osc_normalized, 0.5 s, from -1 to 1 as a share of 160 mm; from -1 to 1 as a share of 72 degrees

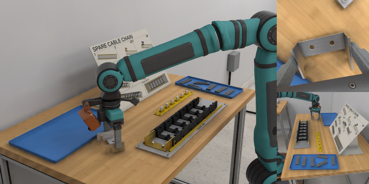R 388 510 882, 0 -1 -100, -96 30 0, 94. Camera -521 1189 1504, 70 -61 -37, -67 -75 -2

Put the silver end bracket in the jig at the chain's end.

[-0.018, -0.483, 0.291, 0.004, 0.001, 0.062, -0.51]
